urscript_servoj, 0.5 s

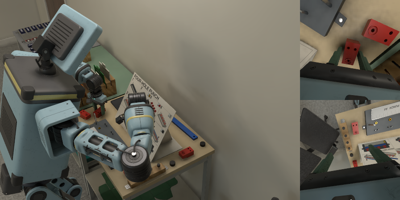R joints 108 71 -80 136 95 -96 65, 341 -295 241, 0 0 -100, 1 100 0, 110. L joints 83 58 -93 121 63 -76 90, 366 254 23, 0 0 -100, -39 92 0, 49. Torso joints 455. Base. Camera -168 -1279 1280, 40 69 -60, 85 -53 -4
servoj([1.8933, 1.2440, -1.3951, 2.3659, 1.6617, -1.6760, 1.1344]) # right
rq_move(0) # right
servoj([1.4489, 1.0037, -1.6162, 2.1163, 1.1046, -1.3254, 1.5771]) # left
rq_move(142) # left
set_torso([0.455])
set_base([0.000, 0.000, 0.0000])

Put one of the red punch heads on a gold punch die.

servoj([1.8921, 1.2440, -1.3962, 2.3657, 1.6602, -1.6753, 1.1341]) # right
servoj([1.4690, 1.0028, -1.6437, 2.1151, 1.1069, -1.3114, 1.5827]) # left
rq_move(243) # left
